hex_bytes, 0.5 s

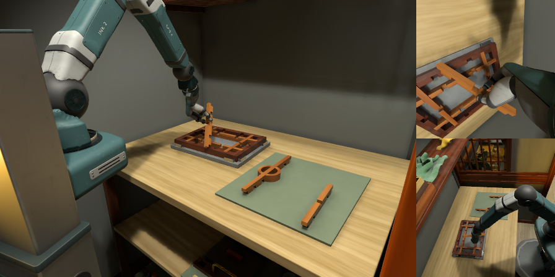R -12 323 1050, 75 66 11, -61 61 50, 2, tips 16 34 124, 16 58 125, 6 45 62. Base. Camera 452, -1 36 93, 100 3 0

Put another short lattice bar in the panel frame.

7B482E98080A82F7CCFF9800800800800800800800800800800800800
